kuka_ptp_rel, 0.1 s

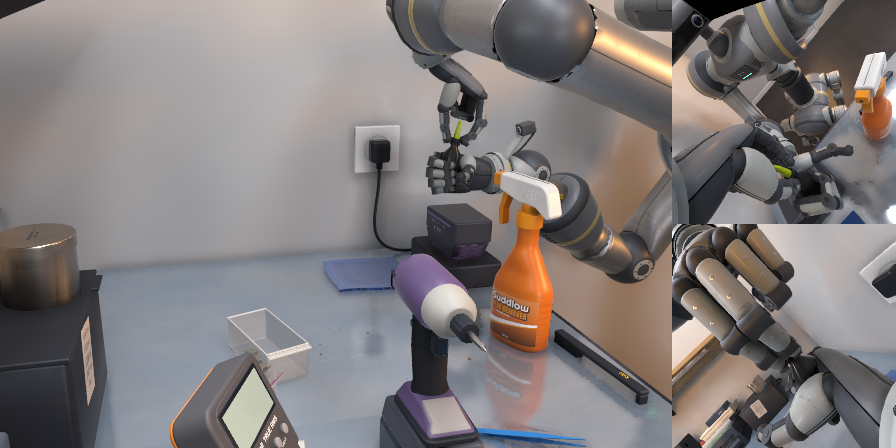R joints 57 -11 -47 110 -164 37 -95, 581 273 203, -9 100 3, 99 8 8, 15, tips 13 4 104, 17 32 58, 5 30 57, -7 27 54, -18 27 52. L joints -22 127 70 100 140 -97 -96, 579 213 246, 12 7 -99, 80 59 13, 14, tips 13 -26 105, 20 -53 105, 6 -52 105, -8 -33 55, -18 -33 50. Torso joints 117. Camera 229 1131 413, 50 -81 -30, -85 -52 0

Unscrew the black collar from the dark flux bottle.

R: GRIP(16.8)
L: GRIP(9.4)
L: SET_thumb({thumb_x 0.4, thumb_y 1.2, thumb_z 0.1})
L: SET_index({index_x 0.0, index_y 1.6, index_z 0.0})
L: SET_middle({middle_x 0.0, middle_y 1.5, middle_z 0.0})
